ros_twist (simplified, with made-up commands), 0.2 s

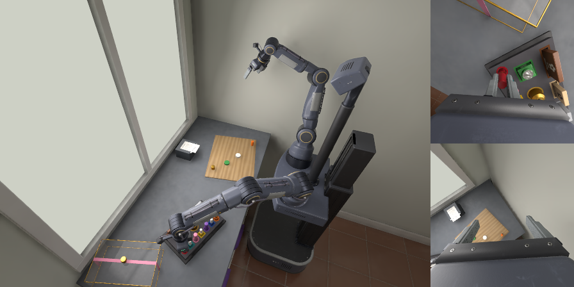R 463 -321 512, 41 -23 -88, -49 -87 0, 105. L 499 615 78, -1 0 -100, 59 -81 0, 18. Base. Camera 211 963 1169, 26 -67 -70, -93 -36 0

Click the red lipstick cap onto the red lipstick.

right_twist: {linear: {x: 0.000, y: 0.000, z: 0.000}, angular: {x: 0.00, y: 0.00, z: 0.00}}
right_gripper: {position: 0.105}
left_twist: {linear: {x: -0.002, y: -0.002, z: -0.058}, angular: {x: 0.00, y: 0.00, z: 0.00}}
left_gripper: {position: 0.000}
cmd_vel: {linear: {x: 0.000, y: 0.000}, angular: {z: 0.00}}
